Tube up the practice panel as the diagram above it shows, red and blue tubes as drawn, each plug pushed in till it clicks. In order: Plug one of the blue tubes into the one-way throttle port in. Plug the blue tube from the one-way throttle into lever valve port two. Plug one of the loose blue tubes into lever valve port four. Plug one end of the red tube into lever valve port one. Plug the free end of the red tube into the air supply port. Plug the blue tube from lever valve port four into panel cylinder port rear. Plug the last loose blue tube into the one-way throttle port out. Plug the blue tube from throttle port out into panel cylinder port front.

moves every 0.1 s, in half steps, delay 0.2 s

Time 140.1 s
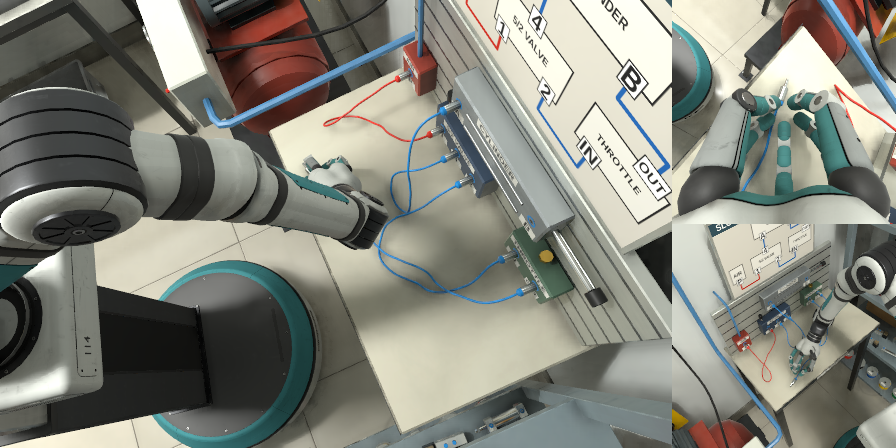C571 R457707335462572558592522534025t500480646i519494647m512517647r488517647l481494647e436572284

R496516504
R498508500t500501500i498501500m499499500r501498500l502500500
R498504498t500505500i495502500m497496500r503496500l505501500
R498506498r502496500
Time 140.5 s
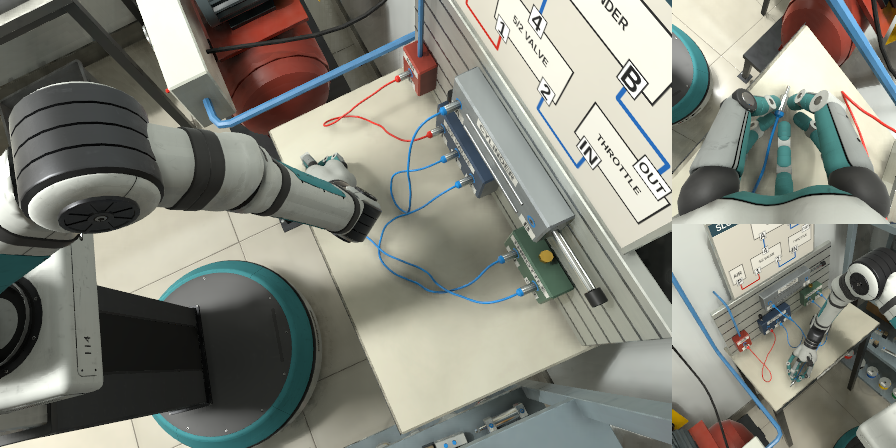C571 R455712338462572558592522534025t500480646i519494647m512517647r488517647l481494647e437576287

Rt500505500i495501500m497496500r502496500l504502500
Rt500505500i494501499m497495499r502496500l504502500
R498498498t500501500i498500499m499499499r499500500l500501500
R498494498t500506497i491503495m495493495r504493496l507504496
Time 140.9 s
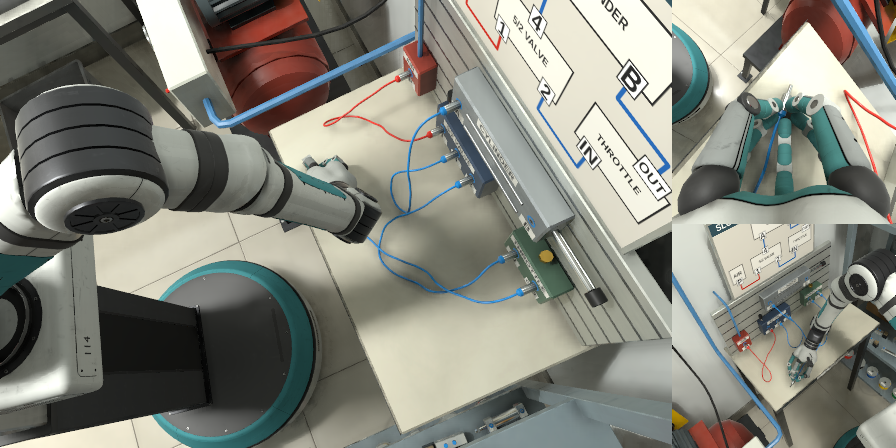C571 R455713338462572558592521534015t500485646i515495647m510513647r492512646l487494646e437577287

R498488498t500511493i484505490m490486490r509486490l516507490
R498482498t500515491i479507486m487482487r512481486l521508486
R498474498t500511494i485505491m490487491r509486490l516506490
R498464498t500499502i502500503m501502503r497503502l496499502
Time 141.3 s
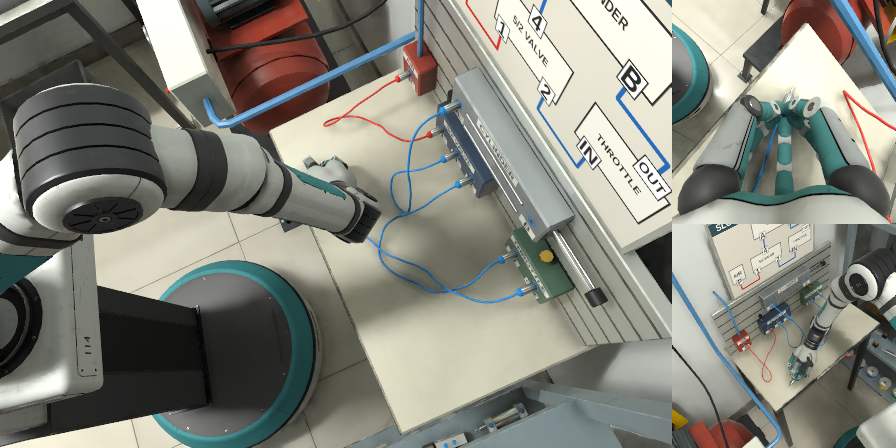C571 R455713338462572558592522534006t500489645i509497645m507509644r494510645l490496645e437576286

R498458498t500500501i499501500m499500500r500498500l502501500
R498456498t500503498i495502497m497496497r503495497l506502497
R498466498t500501500i499500500m500499500r499499500l500501500
R500478500t500505498i494502497m496495497r503495497l506502497
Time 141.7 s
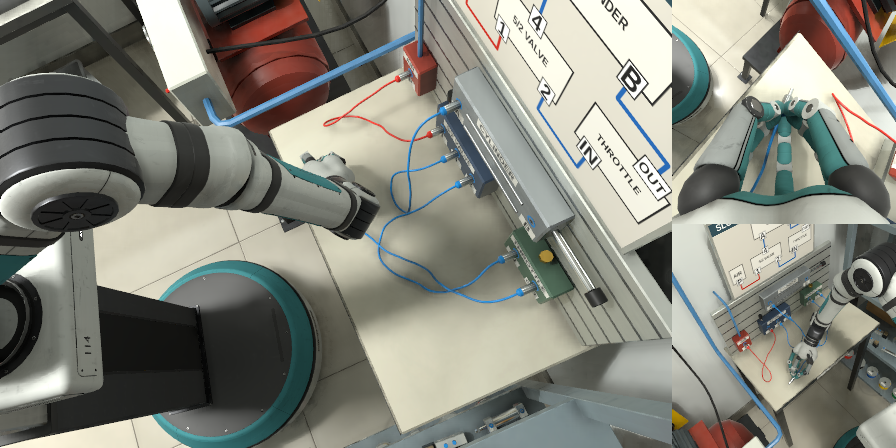C571 R455706338462572558592521534008t500488647i510497646m507509646r493511646l488496646e434570286

Rt500508495i489504493m493490493r506490493l511504493
R498496498t500501500i501500500m500499500r500499500l501501500
Rr500499501
hold
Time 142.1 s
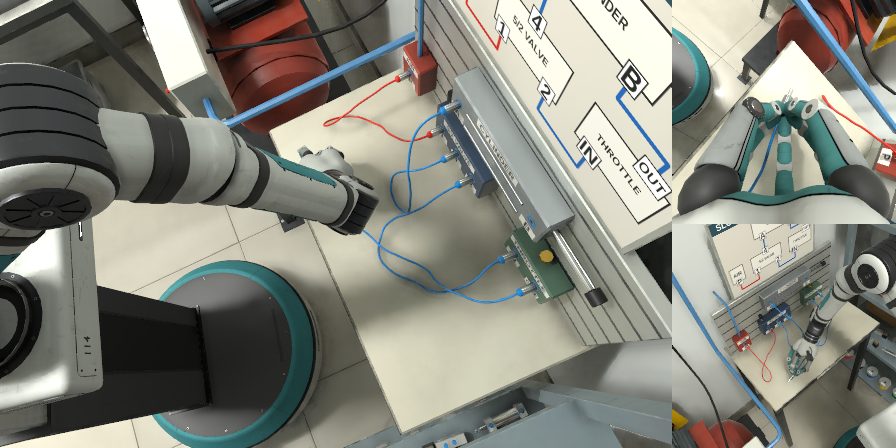C571 R455701338462572558592521534006t500489646i509497646m506509646r494510646l489496646e432567285

Rr500497500
Ri499500500m499499500l502502499
Rr501496499
Rl503502499
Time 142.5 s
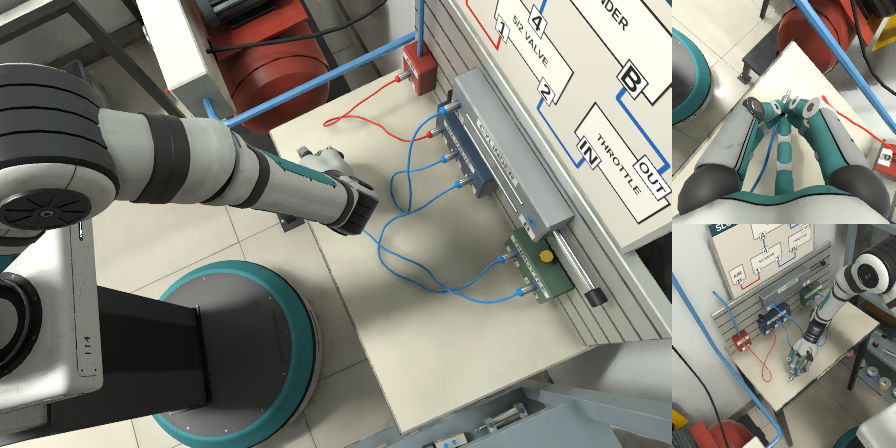C571 R455701338462572558592522534009t500488647i511496647m507510647r493511648l488495647e432567285

R498496496500502500500r501496498l503503498
R501486488500508500500l504503498
R502474478502516500500
R505460466502524500500r501496497
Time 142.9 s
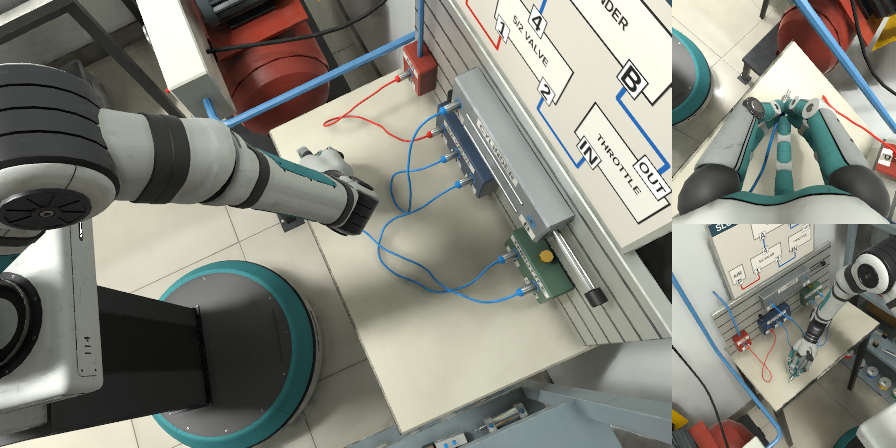C571 R455701338462572558592522533009t500488647i511496647m507510647r493510648l488495648e432567285

R506450456502528500500l504504497
R511442449504532500500r501495497
R516438443504536500500
R522436442506536503500
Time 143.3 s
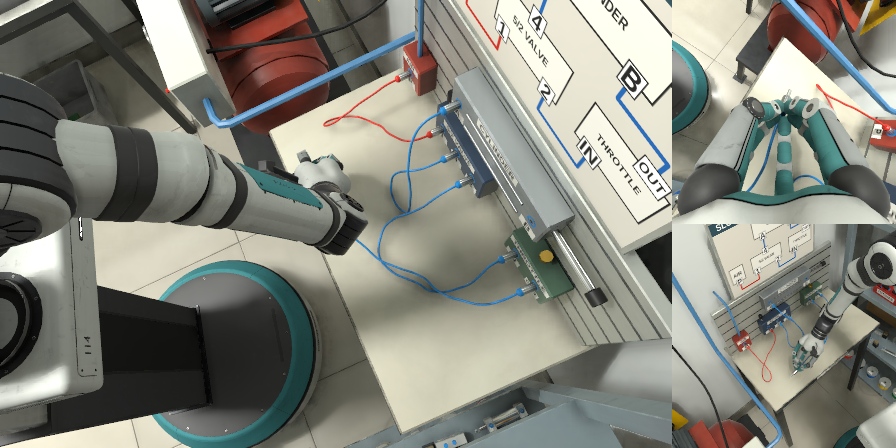C571 R457694332472571564596521518009t500488647i511496647m507510647r493511647l488496647e429559279

R528436443508536503500r501494497l504504497
R534442443510536501500
R540446446512534501500l505504497
R545452450512534499500r501493497
